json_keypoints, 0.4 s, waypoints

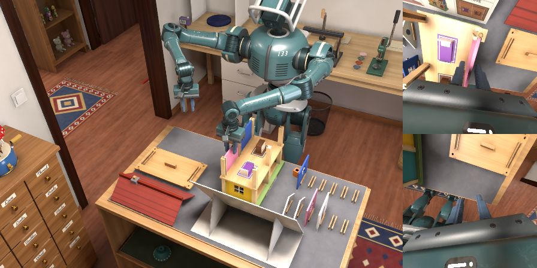R 448 -259 286, 0 0 -100, 49 -87 0, 30. L 571 19 239, 0 0 -100, 0 -100 0, 24. Base. Camera 1702 602 1419, -64 -41 -65, -49 87 -6
{"right": {"points": [448.6, -259.6, 405.7, 435.9, -237.6, 285.7, 460.6, -281.0, 285.6]}, "left": {"points": [570.5, 18.7, 359.1, 570.5, -3.2, 239.1, 570.7, 40.9, 239.2]}, "base": [0.0, 0.0, 0.000]}

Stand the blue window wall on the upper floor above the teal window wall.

{"right": {"points": [448.5, -259.6, 405.7, 435.8, -237.6, 285.8, 460.5, -281.0, 285.6]}, "left": {"points": [554.0, 42.7, 409.8, 553.9, 20.7, 289.8, 554.1, 64.9, 289.8]}, "base": [-0.1, 0.2, 0.000]}
